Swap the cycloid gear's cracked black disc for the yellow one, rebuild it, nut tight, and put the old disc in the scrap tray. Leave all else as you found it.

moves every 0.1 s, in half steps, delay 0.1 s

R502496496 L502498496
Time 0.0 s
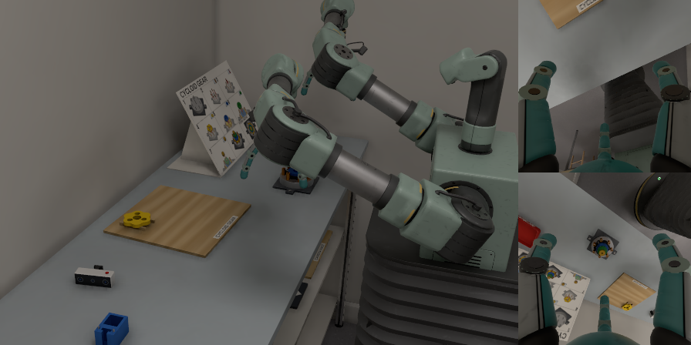C525 R560634687500600500471500404142t500418647i571541647m429541647e554598621 L519653582500600500529500596142t500582647i571459647m429459647e518602512

B500497504
B501490516
R503498499 B502479532
L503498503 B503469547
B503461560
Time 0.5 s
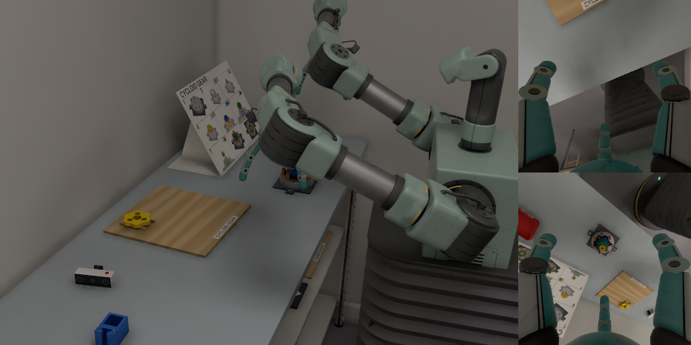C525 R552633686500600500476500403142t500418647i571541647m429541647e551598621 L517653580500600500524500597142t500582647i571459647m429459647e521602512

B505455569
B506452575
B506451576
B505453573
B505457567
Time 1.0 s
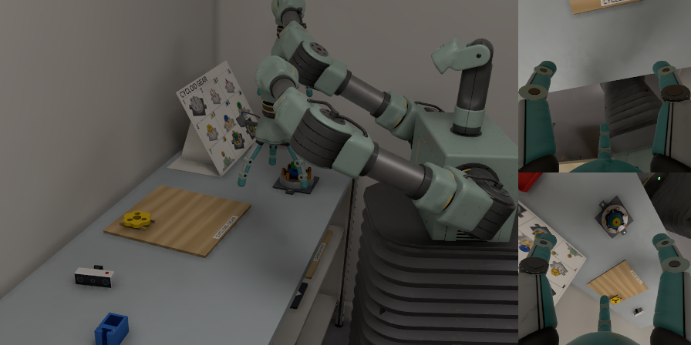C525 R522634689500600500501500400142t500418647i571541647m429541647e538598624 L515653577500600500499500600142t500582647i571459647m429459647e535602510

B504464557
B503472543
B501482527
B500492512
hold
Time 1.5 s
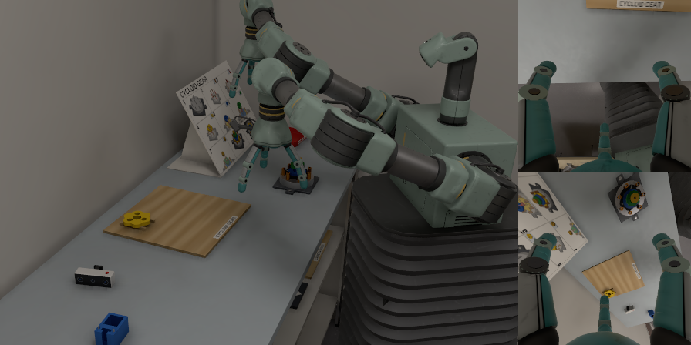C525 R503634685500600500517500401142t500418647i571541647m429541647e528598623 L513653574500600500483500599142t500582647i571459647m429459647e545602511

hold
hold
hold
R504502502500502500500t500501500i499500500m501500500 L500498500
R516508498500512500500t500509500i492496500m508496500 L495498487
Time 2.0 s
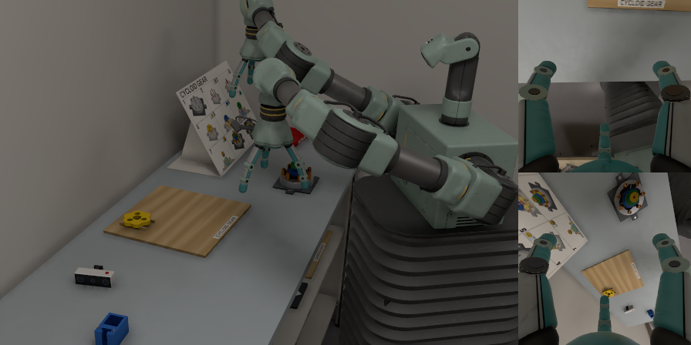C525 R504634685500600500517500401142t500418647i571541647m429541647e528598623 L514653573500600500483500599142t500582647i571459647m429459647e545602511

R529516493500526500500t500512500i490494500m510494500 L485498469
R546530490500548500500t500511500i491494500m509494500 L469498445
R556540487500568500500t500508499i491495499m509495499 L452498425
R562548488500584500500t500506500i491495500m509495500 L440496408
R566550489500594500500t500505500i491495500m509495500 L434498401
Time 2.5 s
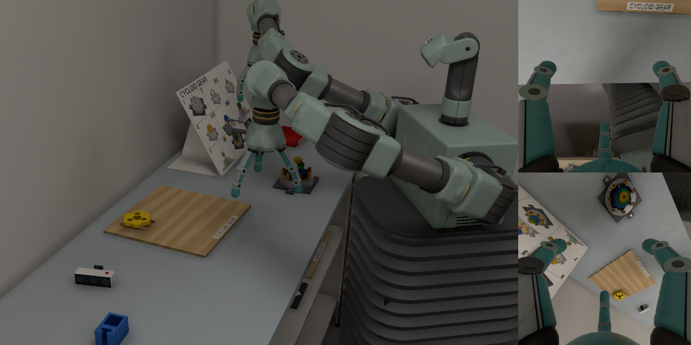C525 R509638684500600500498500400119t500432647i558534647m442534647e526602621 L510653567500600500483500599142t500582647i571459647m429459647e546602508

R568550488500598500500t500506500i490494500m510494500 L439496406
R568550488500598500500t500507500i490494500m510494500 L447498416
R568550488500598500500t500508500i490494500m510494500 L459498434
R568550488501598498500t500508500i490494500m510494500 L471498450
R568550490501598498500t500508500i490494500m510494500e483570499
